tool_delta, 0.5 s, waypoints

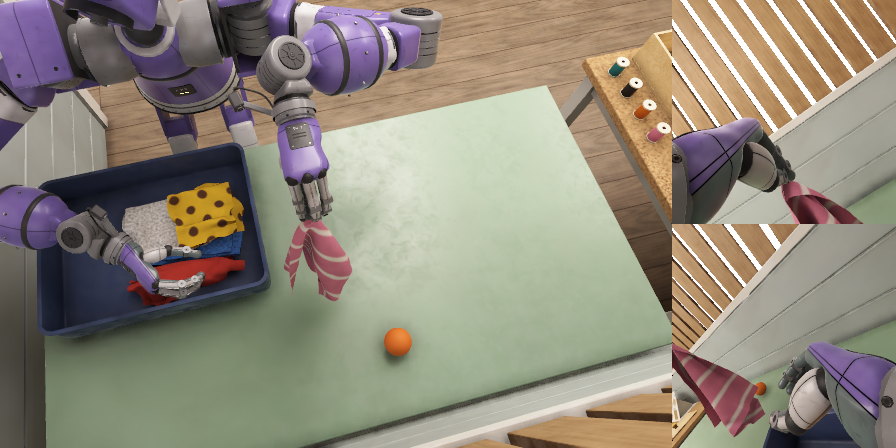R -271 854 250, 92 31 24, 25 0 -97, 31, tips 15 24 124, 21 70 125, 4 70 125, -13 70 121. L -42 634 268, 14 82 -55, -20 57 80, 0, tips 12 -47 123, 21 -44 124, 3 -51 126, -13 -47 122. Base. Camera 1040, 1 93 37, 100 -1 0

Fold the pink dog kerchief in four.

R501500500500499500500t500500500i500501500m500500500r500500500 Lt507476488i498514493m502510495 B501525500
